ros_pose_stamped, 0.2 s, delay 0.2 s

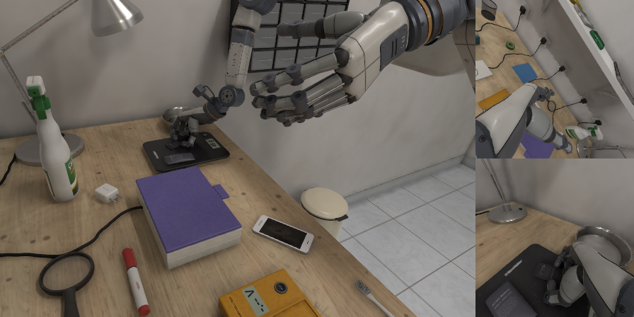R 421 -410 916, 50 14 -85, 26 -97 -1, 19, tips 17 20 107, 18 64 109, 6 44 65, -10 42 58, -22 41 53. L 459 71 1285, 58 -77 -27, -65 -63 42, 96, tips 15 12 123, 21 -106 124, 4 -106 125, -13 -107 122, -28 -104 102. Camera 673 358 1365, -44 -73 -52, -87 48 7
right_pose: {position: {x: 0.4208, y: -0.4095, z: 0.9158}, orientation: {x: -0.954, y: -0.124, z: -0.268, w: 0.040}}
right_gripper: {position: 0.0187}
right_thumb: {thumb_x: 0.0172, thumb_y: 0.0203, thumb_z: 0.1071}
right_index: {index_x: 0.0182, index_y: 0.0636, index_z: 0.1086}
right_middle: {middle_x: 0.0062, middle_y: 0.0444, middle_z: 0.0648}
right_ring: {ring_x: -0.0100, ring_y: 0.0425, ring_z: 0.0575}
right_little: {little_x: -0.0218, little_y: 0.0407, little_z: 0.0526}
left_pose: {position: {x: 0.4593, y: 0.0713, z: 1.2854}, orientation: {x: 0.773, y: -0.189, z: 0.468, w: 0.385}}
left_gripper: {position: 0.0960}
left_thumb: {thumb_x: 0.0150, thumb_y: 0.0120, thumb_z: 0.1231}
left_index: {index_x: 0.0211, index_y: -0.1056, index_z: 0.1242}
left_middle: {middle_x: 0.0039, middle_y: -0.1062, middle_z: 0.1253}
left_ring: {ring_x: -0.0126, ring_y: -0.1069, ring_z: 0.1215}
left_little: {little_x: -0.0281, little_y: -0.1044, little_z: 0.1022}

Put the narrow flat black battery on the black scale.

right_pose: {position: {x: 0.4200, y: -0.4094, z: 0.9166}, orientation: {x: -0.954, y: -0.124, z: -0.268, w: 0.040}}
right_gripper: {position: 0.0206}
right_thumb: {thumb_x: 0.0168, thumb_y: 0.0183, thumb_z: 0.1071}
right_index: {index_x: 0.0179, index_y: 0.0657, index_z: 0.1085}
right_middle: {middle_x: 0.0062, middle_y: 0.0444, middle_z: 0.0647}
right_ring: {ring_x: -0.0101, ring_y: 0.0427, ring_z: 0.0572}
right_little: {little_x: -0.0212, little_y: 0.0410, little_z: 0.0534}
left_pose: {position: {x: 0.4595, y: 0.0712, z: 1.2855}, orientation: {x: 0.773, y: -0.189, z: 0.468, w: 0.385}}
